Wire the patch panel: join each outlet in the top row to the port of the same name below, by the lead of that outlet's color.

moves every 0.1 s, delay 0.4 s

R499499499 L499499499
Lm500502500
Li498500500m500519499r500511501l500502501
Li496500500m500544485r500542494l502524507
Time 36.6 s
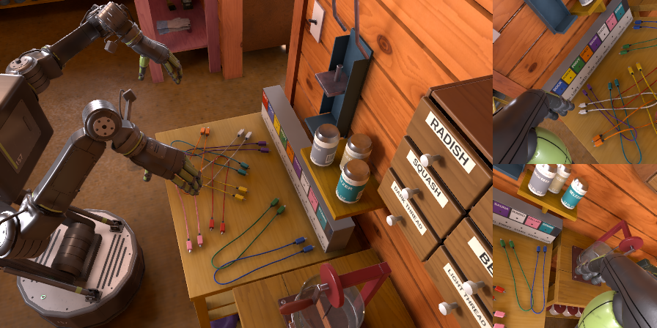C551 R460680385499600500600501491096t515488623i521606624m504606625r487607622l472604602e389676347 L434699499500600499400501508096t515512623i521394624m504394625r487393622l472396602e378688560

Li495500500m501554462r502563467l506554496
Lm502539457r503549448l507560468
Li498500500m502516470l505537455
Lm501504488l501510466
Lm500501494l500500486
Lm500500496r500500498l500498495
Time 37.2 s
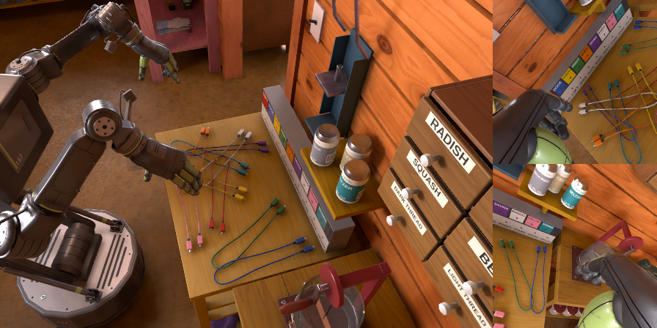C551 R460680385499600500600501491096t515488623i521606624m504606625r487607622l472604602e389676347 L434699499500600499400500508076t515512623i517395624m505448598r489451601l476439605e378688560

Rm500498500 Lm500500497r500499496l500499497
Ri498500500m500481499r500489501l500498501
Ri496500500m500456485r500458494l502476507 Lr500500498
Ri495500500m502446462r502437467l506446496
Rm502460457r503451448l507440468
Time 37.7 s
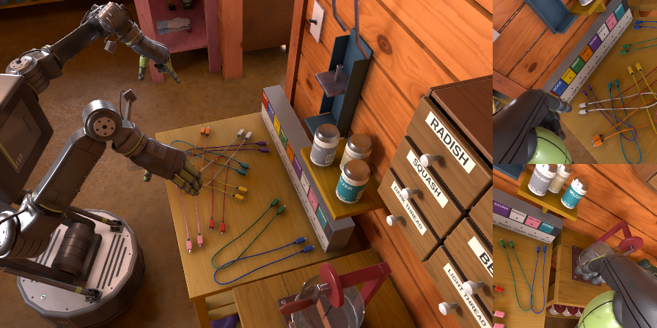C551 R460680385499600500600501491096t515488623i521606624m504606625r487607622l472604602e389676347 L434699499500600499400500508072t515512623i515394624m506456575r490460569l479461561e378688560

Ri498500500m502484470l505463455
Rl501490466
Rm500499494l500500486
Rt500501500i500499500m500500496r500501495l500501494 Lt500499500i500501500
R498501497501501500500t500512501i500489501 L496498498499499500500t500488502i500511502
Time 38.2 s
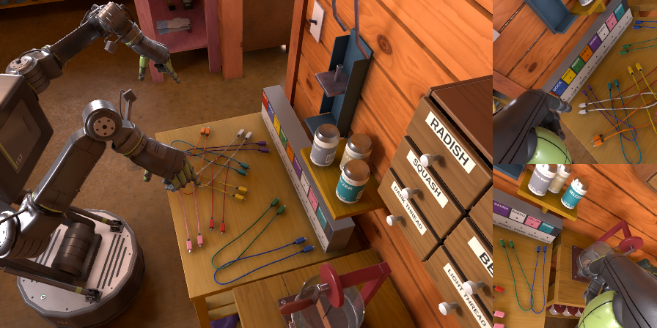C551 R460680385499600500600501491072t515488623i516604624m506545585r490540580l478541585e389676347 L434699499500600499400500508072t515512623i515394624m506456575r490460567l478461560e378688560

R497505492503504499500t500515501i500487501 L492498495496498500500t500488501i500513501
R496511485504507499500t500514501i500485501r500500499 L487498491493496500500t500486501i500515501
R495515480506509499500t500513500i500486500 L483498488491494500500t500489500i500512500
R494520475508512498500t500513500i500487500 L480501485488493500500t500488500i500512500
R494524470509514498500t500513500i500488500 L479506483486491500500t500488500i500511500
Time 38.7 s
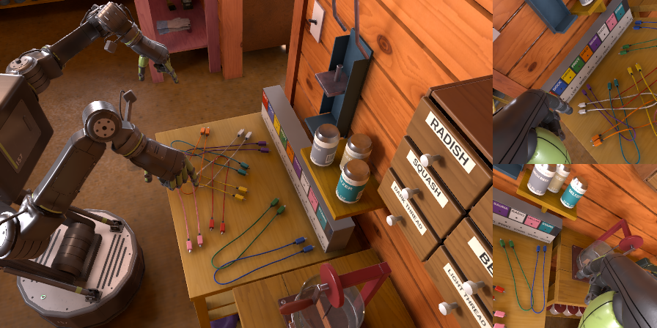C551 R460681384499600501599501489061t515495624i515598625m506544575r490540567l479539560e389676347 L434699499500600498400500507061t515505624i515402625m506456575r490460567l478461560e378688560

R494527468510516497500t500511500i500488500 L482511485486491500500t500489500i500512500
R494528468510516496500t500509500i500488500 L487514488487492500500t500491500i500512500
R495529469509516496500t500509500i500495500 L492515491489494500500t500491500i500507500
R495530470509516496500t500504500i500495500 L496513494492496499500t500490500i500505500
R496531470509516495500t500504500 L498508497496498499500t500494498i500508498m500500499r500500499l501500499
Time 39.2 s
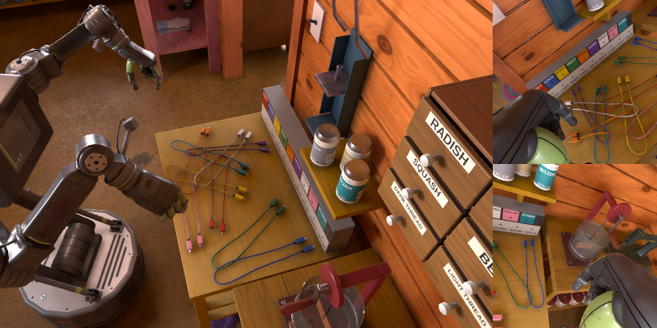C551 R458692372505599514595500468029t515516625i515576625m506544575r490540566l479539560e383685336 L424701491502597477400501494032t515486625i515422626m506456575r490460567l478461560e374690563

R496532470508515494500t500505499i500494499m500500499 L498503498499499500500t502476492i504528490m500500497r500500497l501500498
R496534470508515494500t502523493i503478492m500500497r500500498l500501498 Lt501489497i501511497m500500499r500500499l500500499
R497535470508516493500t501509498i501492498m500500499r500500499l500500499 L499499500500500500500t502476492i503519492m500500498r500499498l500500498
R498536471507516493500t499495501i498507502m500500501r500500501l501500500 Lt499511504i497485505m500500502r500500501l500500501
R499537472506516492500i498513504r500500501
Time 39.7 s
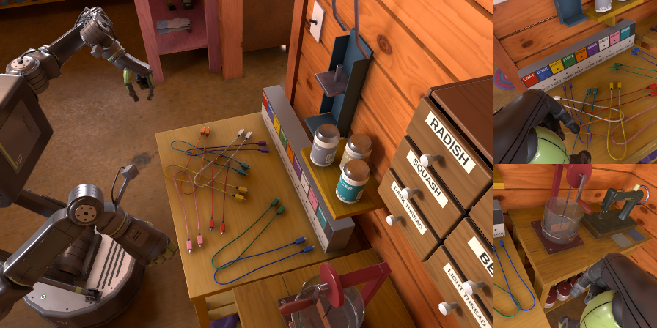C551 R457709356520594527580500441014t515526625i516566625m506544575r490540566l479539560e370698323 L422707486506593463401500485011t515472624i516437624m506456574r490460566l479461559e369693566

R500535475506515493500t499492502l500500501
R500531479505513494500
R500525484503510494500
R500518488502507495500
R500510493501504497500
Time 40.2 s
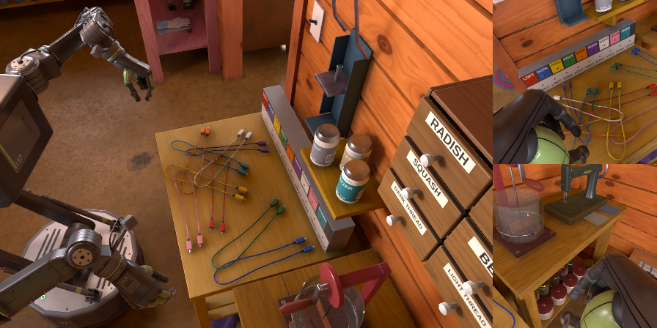C551 R457729340541586530559500419009t515530624i515564625m506544574r490540566l479539559e355707315 L422707486506593463401500485008t515470624i516437625m506456574r490460566l479461559e369693566

R499503498501502499500
R499500500
hold
hold
hold
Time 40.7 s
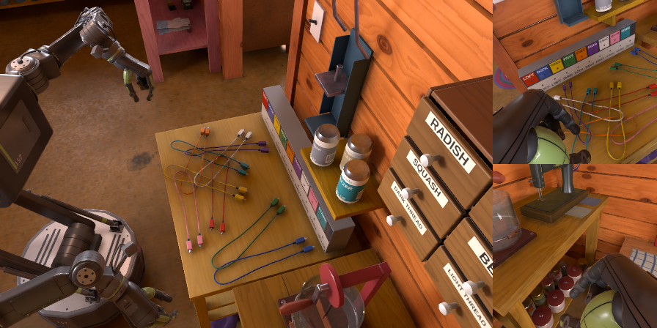C551 R458739332552581528547500412012t515528624i516565625m506544574r490540566l478539560e350712314 L422707486506593463401500485012t515473625i515435625m506456574r490460566l479461559e369693566

hold
R498497501 L498498501
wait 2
R499498500
hold
B501501501
B507504510
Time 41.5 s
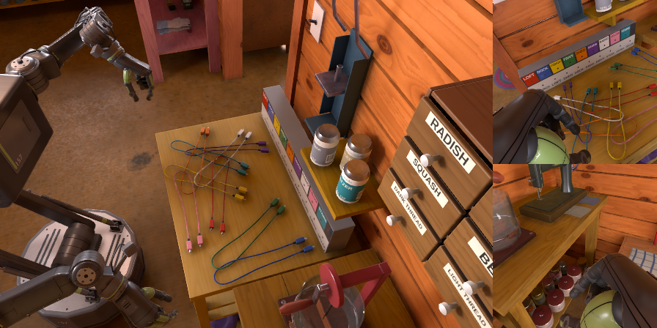C551 R457739333552581528547500412012t515528624i516565625m506544574r490540566l478539560e350712313 L422707486506593463401500485012t515473625i515435625m506456574r490460566l479461559e369693566

B517509526
B528516542
R505501504499500501500 L505502503 B537522555
B542526563
B544527567
B543526566
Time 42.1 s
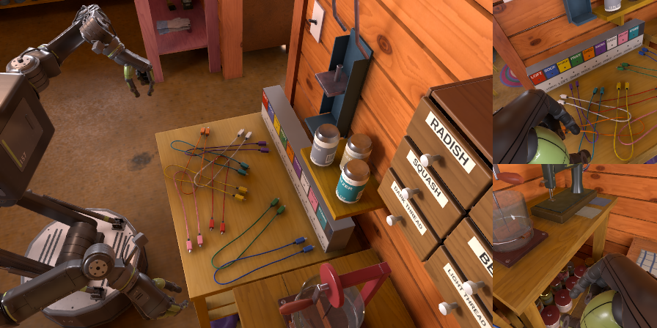C551 R466738341551580531552500414012t515528624i516565625m506544574r490540566l478539560e357712316 L423706493508593464402501480012t515473625i515435625m506456574r490460566l479461559e368693570

B540524560
R497498498 B533520550
B523514536
B512507519
hold
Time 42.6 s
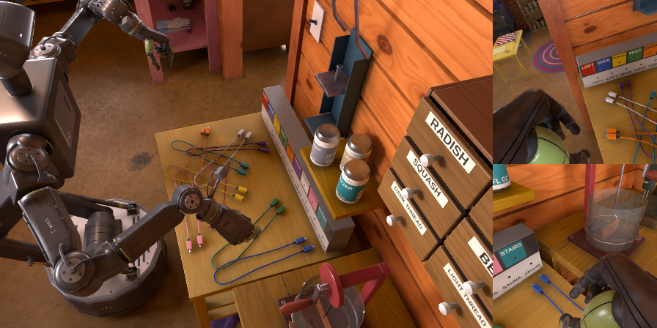C551 R511739395541581542571500429012t515528624i516565625m506544574r490540566l478539560e409712342 L432707531516593466410500457012t515473625i515435625m506456574r490460566l479461559e359693591

hold
hold
hold
hold
hold
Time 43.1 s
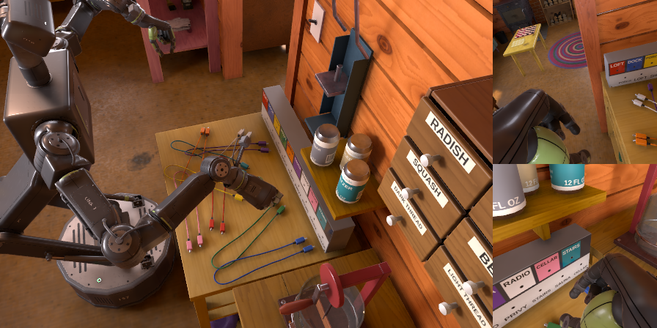C551 R523739417538581545577500436012t515528624i516565625m506544574r490540566l478539560e430711358 L432707546519593468414500449012t515473625i515435625m506456574r490460566l479461559e353693600

hold
hold
R499499499
R499504500e500505500 L499504500e500505500
R499513500e500514500 L499513500e500514500
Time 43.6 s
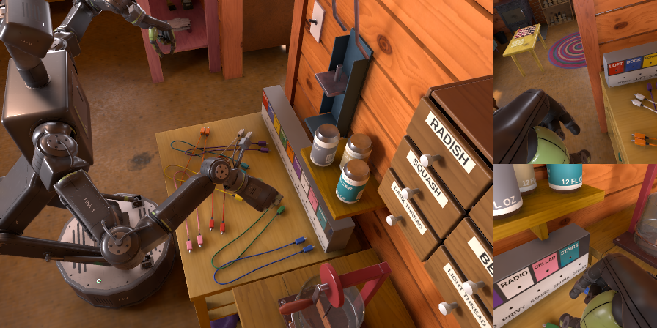C551 R523739416538581545577500436012t515528624i516565625m506544574r490540566l478539560e431712358 L433707546519593468414500449012t515473625i515435625m506456574r490460566l479461559e354693600

R499519500e500521500 L499520500e500520500
R499520500e500522500 L499521500e500522500
R499517500e500520500 L499517500e501520500
R499511500e500514500 L499511500e501514500
hold
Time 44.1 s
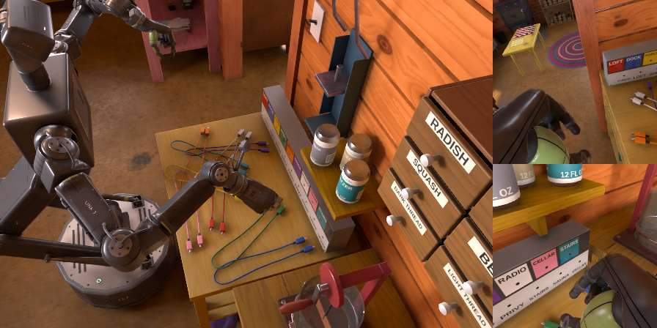C551 R523743416538581545577500436012t515528624i516565625m506544574r490540566l478539560e431714358 L432711545519593468414500449012t515473625i515435625m506456574r490460566l479461559e354696600

hold
hold
hold
hold
R500507500
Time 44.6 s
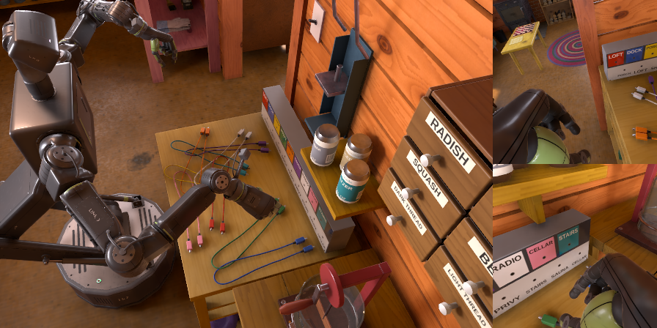C551 R523750416538581545577500436012t515528624i516565625m506544574r490540566l478539560e431723358 L432718545519593468414500449012t515473625i515435625m506456574r490460566l479461559e354705600

R500516501
R500525502
R500530502
R500526501
R500519501
R499509500
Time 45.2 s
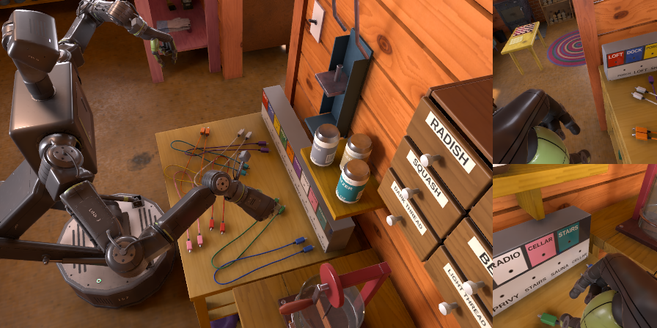C551 R523754416538581545577500436012t515528624i516565625m506544574r490540566l478539560e430724359 L432718545519593468414500449012t515473625i515435625m506456574r490460566l479461559e354704600

R499502500
hold
hold
R503501503
R506504508
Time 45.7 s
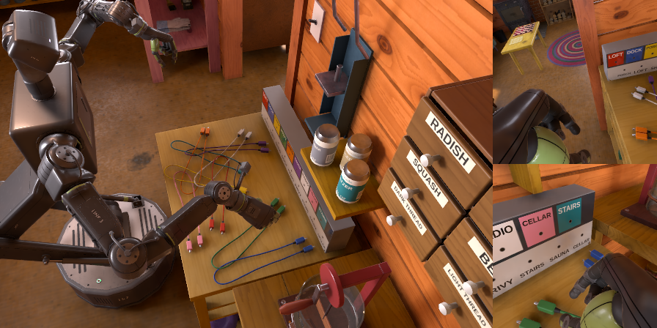C551 R524766417538581545577500436012t515528624i516565625m506544574r490540566l478539560e430728359 L432718545519593468414500449012t515473625i515435625m506456574r490460566l479461559e354704600

R509507511
R510509512
R509511511
R508512510
R505512507
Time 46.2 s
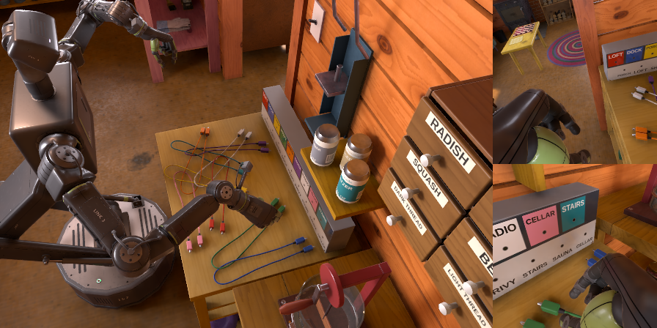C551 R526767419538581545577500436012t515528624i516565625m506544574r490540566l478539560e431729361 L432718545519593468414500449012t515473625i515435625m506456574r490460566l479461559e354704600

R502510504
R501506502
R500503501
hold
hold
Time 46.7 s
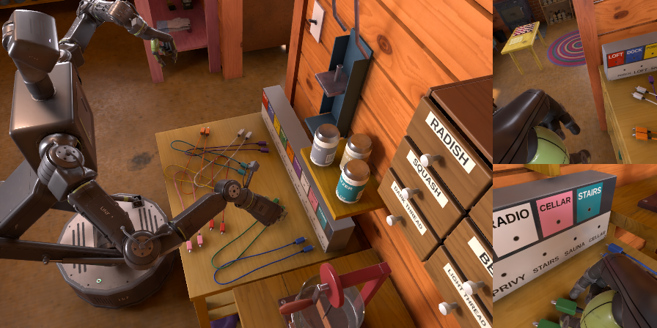C551 R530774424538581545577500436012t515528624i516565625m506544574r490540566l478539560e435733368 L432718545519593468414500449012t515473625i515435625m506456574r490460566l479461559e354704600

hold
Rt500504500i500498500
Rt500505500i500496500
Rt500505500
Rt500504500i500496500
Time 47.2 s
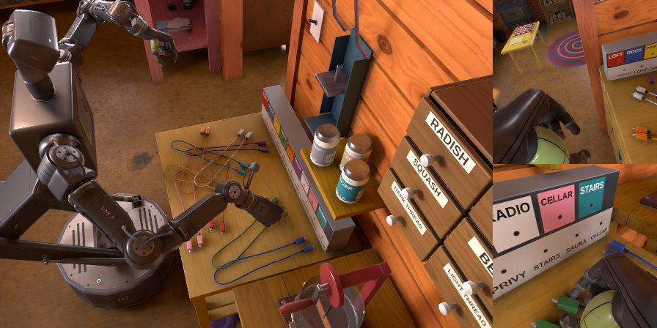C551 R531776425538581545577500436012t515528624i516565625m506544574r490540566l478539560e436734368 L432718545519593468414500449012t515473625i515435625m506456574r490460566l479461559e354704600

Rt500504500i500496500
Rt500501500i500499500
Rt501506498i501494498m500500499r500500499l501500499
Rt501511496i502489496m500500497r500500497l501500497
Rt501513495i502487495
Rm500500497r500500497l501500497
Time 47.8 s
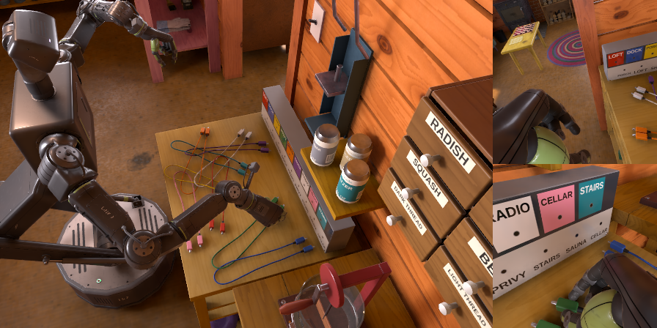C551 R531776425538581545577500436004t515533625i515561626m506544574r490540566l478539560e436734368 L432718545519593468414500449012t515473625i515435625m506456574r490460566l479461559e354704600

Rt501514496i502487496m500500497r500500497l501500497
Rm500500497r500500497
Rm500500497r500500497l500500498
hold
Rm500500497r500501497l500501498
R499497500
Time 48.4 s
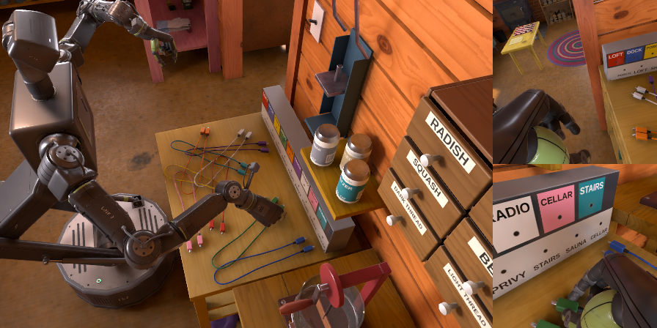C551 R531776425538581545577500436002t515534624i516559625m506544570r490540562l479539556e436734368 L432718545519593468414500449012t515473625i515435625m506456574r490460566l479461559e354704600

R499493500m500500497
R499488498m500500497r499501499l500501499
R498484497
R496484496
R495485495m500501499r500501499l500501499
R496490496
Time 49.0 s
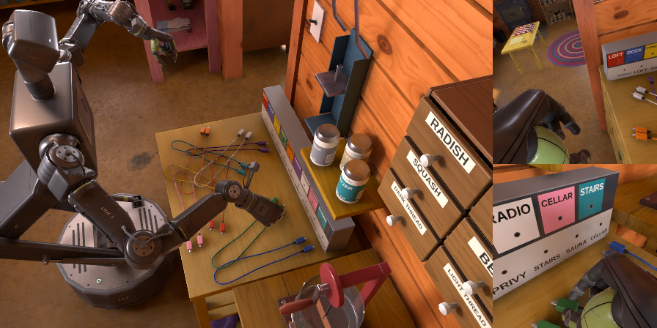C551 R531775425538581545577500436002t515535624i516560625m506544565r491541557l479540552e436734368 L432718545519593468414500449012t515473625i515435625m506456574r490460566l479461559e354704600

hold
hold
hold
hold
R498494504501502501500t502516494i502483493r500501500
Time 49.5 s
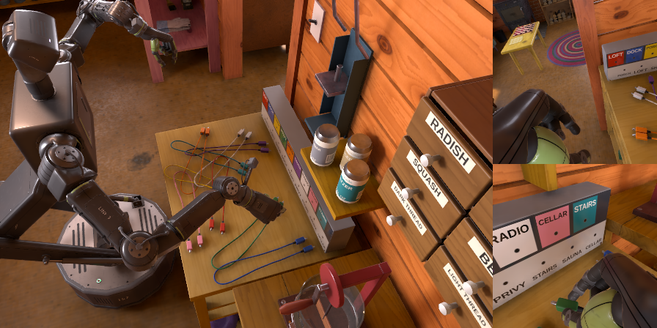C551 R529768423538581545577500436003t515535624i516560625m506545563r490542556l478542551e435731366 L432718545519593468414500449012t515473625i515435625m506456574r490460566l479461559e354704600

R498488509501504502500t504525489i505475488m500500501
R497482516502507503500t504527488i505473487
R496479523503510504500t504528488
R494479532504512505500i505473487
R492480538505513505500m500500499
R490484541506514505500
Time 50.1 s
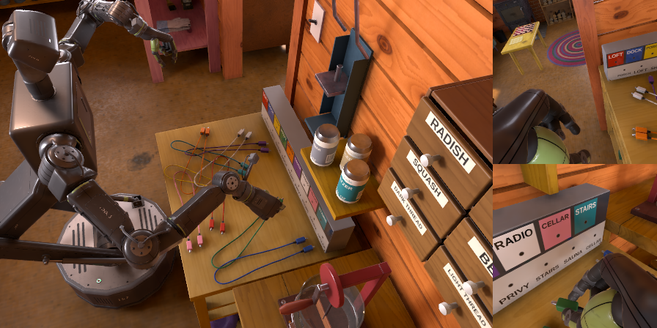C551 R529765425538581544574502433002t515535624i516559625m507545563r490543556l478542551e436731367 L432718545519593468414500449012t515473625i515435625m506456574r490460566l479461559e354704600

R490487542506514505500
R490490543505513505500e518494541
R490493543505513504500e517485539
R492495544506513504500e516477539
R494496543506512503500e513475538
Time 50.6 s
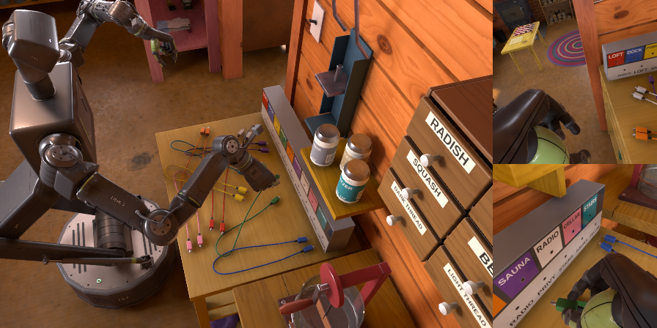C551 R525755445541581543555516418002t515535624i517559625m507545562r490543556l478542551e446731383 L432718545519593468414500449012t515473625i515435625m506456574r490460566l479461559e354704600

R497497538506511503500e509480537
R501498531505509502500e505489535
R503500524504507501500
R504501518503505501500
R505501511502503501500
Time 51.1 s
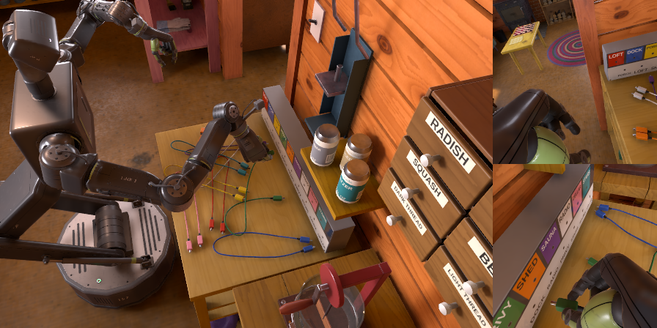C551 R522752468546579541532528410002t515535624i517559625m507545562r490543556l478542551e455722405 L432718546519593468414500449012t515473625i515435625m506456574r490460566l479461559e354704600

R504501507
R502500503501501500500
R500499500
Rt505528487
hold
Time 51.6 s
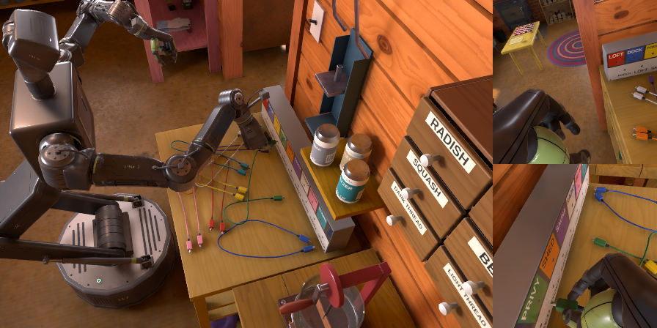C551 R524753479548578540522534408002t515535624i517559625m507545562r490543556l478542551e457719420 L432718546519593468414500449012t515473625i515435625m506456574r490460566l479461559e354704600

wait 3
R500499498
Rt506527488
hold
hold
R503500500500502501500
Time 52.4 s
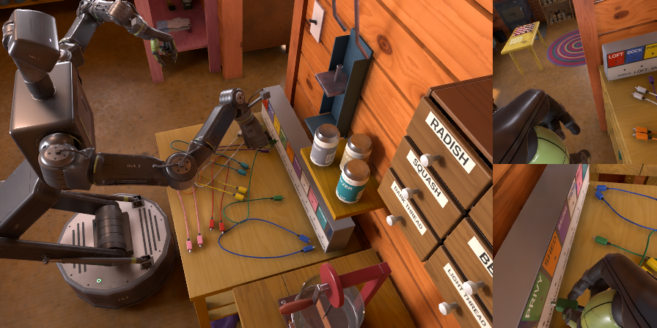C551 R524753480548578540521534408002t515536624i517559625m507545562r490543556l478542551e456719421 L432718546519593468414500449012t515473625i515435625m506456574r490460566l479461559e354704600

R506500501500504501500
R505499502
R504499501
R503499500
R503499500500500500500
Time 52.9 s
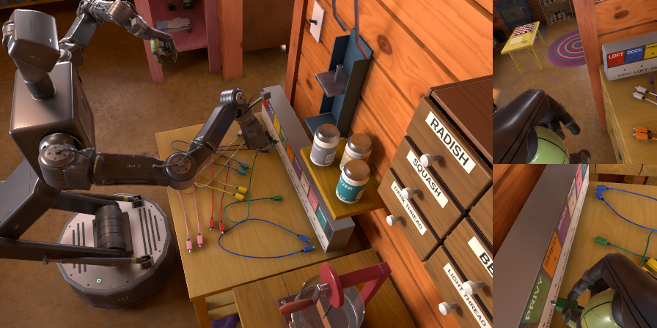C551 R525754480548578540520534408002t516536624i517559625m507545562r490543556l478542551e456719422 L432718546519593468414500449012t515473625i515435625m506456574r490460566l479461559e354704600

R503499500
R503499500
R503499500e500494502
R503499500e501492503
hold
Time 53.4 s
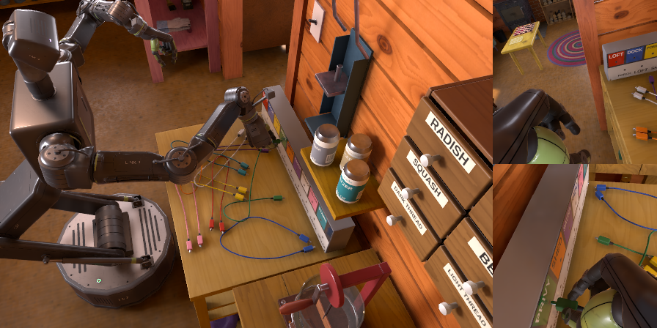C551 R528754481549579538518534408002t516536624i517559625m507545562r490543556l478542551e456718426 L432718546519593468414500449012t515473625i515435625m506456574r490460566l479461559e354704600

hold
hold
R503499501t507530486i505470485
R504499502t507531485i505469484
R505499503
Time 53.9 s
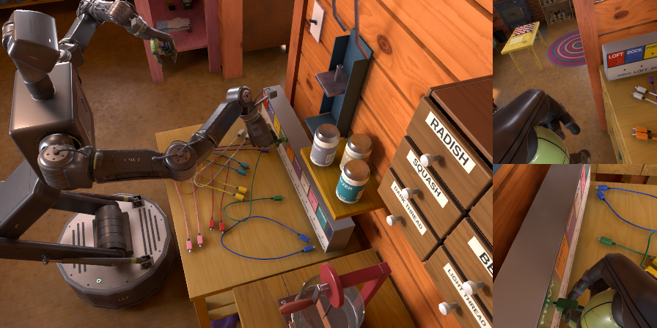C551 R529754481548579538517534408002t515536624i517559625m507545562r490543556l478542551e456715427 L432718546519593468414500449012t515473625i515435625m506456574r490460566l479461559e354705600

R506500503
R506500503500500500500
R505499504
hold
R504499503501500499500
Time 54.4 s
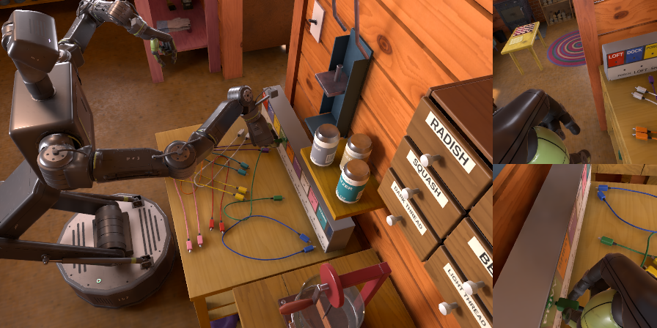C551 R530754482548579538517534408001t515536624i516559625m507545562r490543556l478542551e456715428 L432718545519593468414500449012t515473625i515435625m506456574r490460566l479461559e354705600

hold
hold
R501500500t508525489i505473487
R499499499t504511496i502488496
R500499499t499500500i500501500
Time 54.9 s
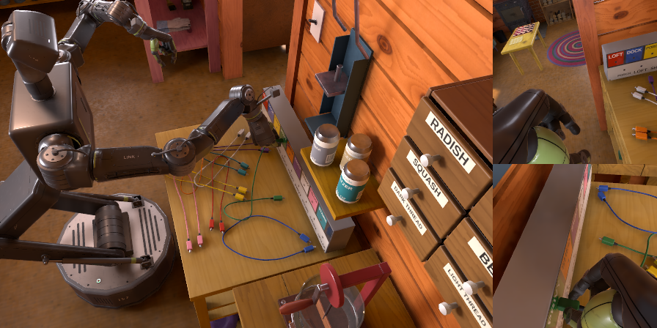C551 R531754482548579537516534407001t514537623i516560625m507545562r490543556l478542551e456714431 L432718545519593468414500449012t515473625i515435625m506456574r490460566l479461559e354705600

R500499499t499497500i499503500
R499498499t500495500i500504500 L499499499
R498497498t501493500i500504499m500499504r500498503l500499503
Rt501494501i500503500m500500505r500497504
Ri499501500m500499508r500498506l501498506
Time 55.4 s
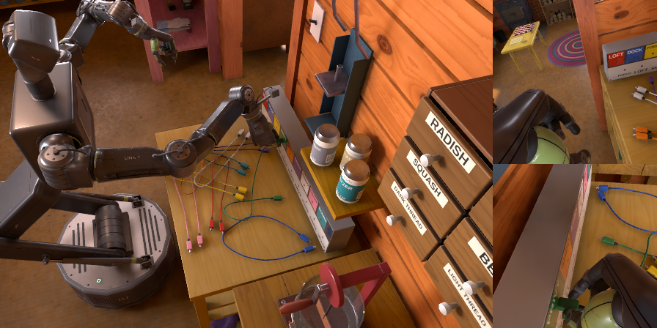C551 R531754482548579538517534407003t514536623i516562626m507545562r490543556l478542551e456715429 L432718546519593468414500449012t515473625i515435625m506456574r490460566l479461559e354705600

Rm500499507
Ri500499500l500500503
Rt501500500m500500503r500500502l500500502
R497496497r500500502l500500502
R494491495m500500502r500500502
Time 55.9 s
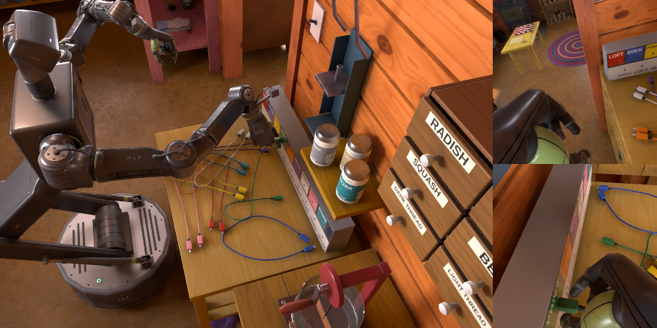C551 R530753482549579538517534408012t514529624i515567625m507545567r490540560l478541554e456715428 L432718546519593468414500449012t515473625i515435625m506456574r490460566l479461559e354705600

R490486493r500500502
R487483491
R484480485499500500500
R482480478497501499500
R486488465495503498500e501490469
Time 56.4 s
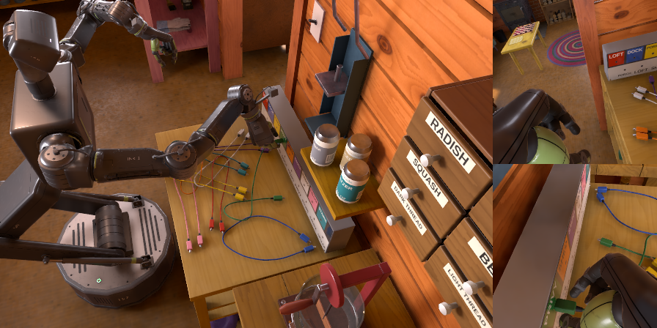C551 R530752482549579538517534408012t515528624i515566625m507544573r490540564l479540559e457714427 L432718546519593468414500449012t515473625i515435625m506456574r490460566l479461559e354705600

R490498454492504498500e500485465
R493504449490505498500e498488464
R493507450490505498500e495490468
R493518455489505498500e495495473
R494528462489505498500e497504483
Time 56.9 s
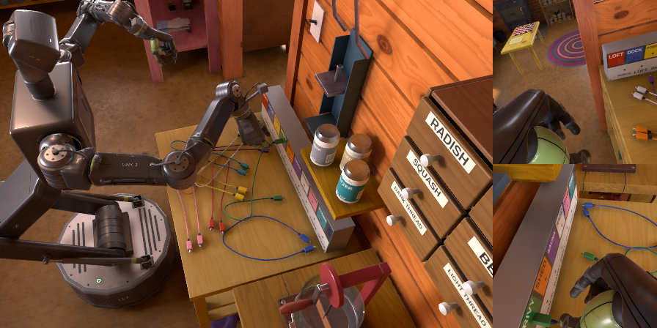C551 R521743471551579534516530406012t515528624i515566625m507543574r490540566l479540559e457710414 L432718546519593468414500449012t515473625i515435625m506456574r490460566l479461559e354705600

R496533472490505498500e499505492
R497531480492504498500e500504499
R498524487494503499500
R498518492496502500500
R498509496
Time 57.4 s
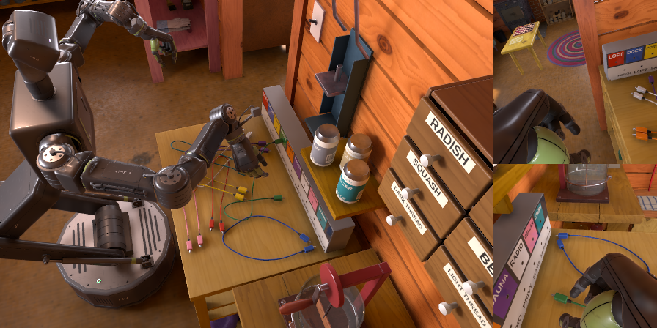C551 R518749447556581515509512401012t515528624i515566625m507543574r490540566l479540559e455707398 L432718546519593468414500449012t515473625i515435625m506456574r490460566l479461559e354705600

hold
hold
hold
R505503500
R511507500
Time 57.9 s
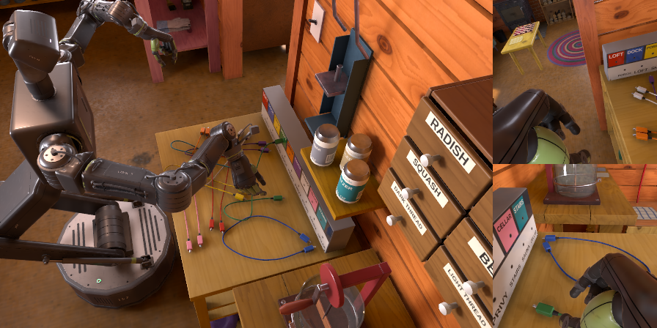C551 R517763438558581502503500400012t515528624i515566625m507543574r490540566l479540559e455710398 L432718546519593468414500449012t515473625i515435625m506456574r490460566l479461559e354705600

R514511500
R515513500500499499500
R515514500
R514515500
R510514500
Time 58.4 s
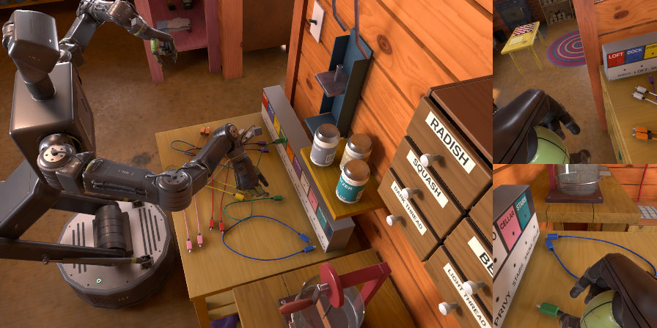C551 R520765438558581502503500400012t515528624i515566625m507543574r490540566l479540559e456711399 L432718546519593468414500449012t515473625i515435625m506456574r490460566l479461559e354705600

R506511499
R502507499
R501504500
hold
hold
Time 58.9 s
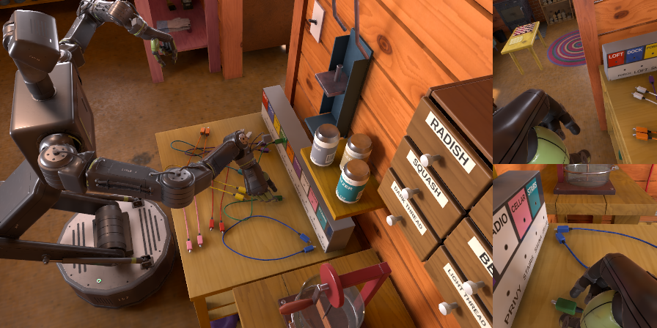C551 R528774439559581502504500400012t515528624i515566625m507543574r490540566l479540559e456715404 L432718546519593468414500449012t515473625i515435625m506456574r490460566l479461559e354705600

R499499499
hold
Rt500505500i500495500
hold
Rt500505500i500495500
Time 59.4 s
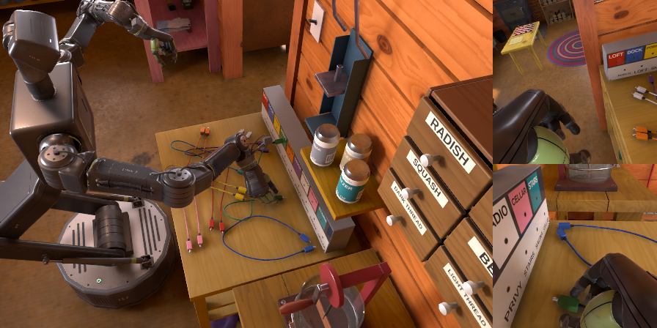C551 R528776439559581502504500400012t515528624i515566625m507543574r490540566l479540559e456717406 L432718546519593468414500449012t515473625i515435625m506456574r490460566l479461559e354705600

Rt500504500i501495500
Rt500504500i501495500
Rt500502499i500497499
Rt501507497i501492497m500500498r500500498l500500499
Rt501513495i502488495m500500497r500500497l500500497
Rt501514495i502487495m500500497l501500497
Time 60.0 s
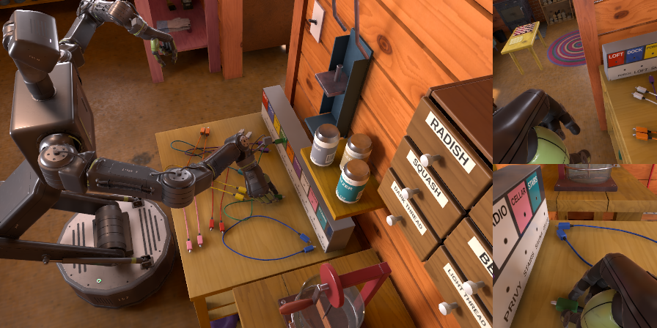C551 R528776439559581502504500400004t515533625i516561626m507543574r490540566l479540559e456717405 L432718546519593468414500449012t515473625i515435625m506456574r490460566l479461559e354705600

Rm500500497r500500497
Rm500500497r500500497l501501498
Rt501513496m500500497r500500497l500500498
Rm500500497r500500497l500500498
Rm500500497r500500497l500500498
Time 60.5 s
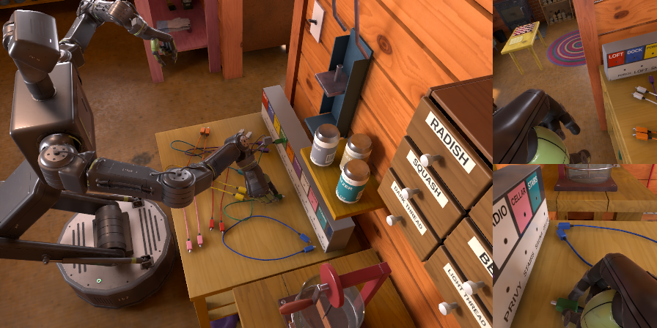C551 R528776439559581502504500400002t515534624i516559625m507544571r490540563l479540556e456717405 L432718546519593468414500449012t515473625i515435625m506456574r490460566l479461559e354705600

R499498499
R499496499m500500497r500501498l500501498
R499492499
R498488499
R496484499m500501498r499501499l500501499
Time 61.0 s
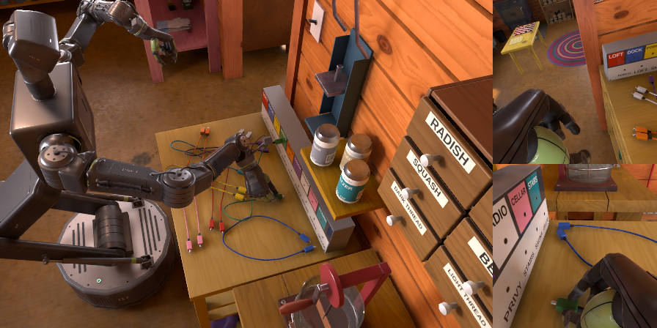C551 R528776439559581502504500400002t515534624i516559625m507544567r491540559l479540553e456717406 L432718546519593468414500449012t515473625i515435625m506456574r490460566l479461559e354705600

R494484499
R493487499
R495492499r500502499
hold
hold
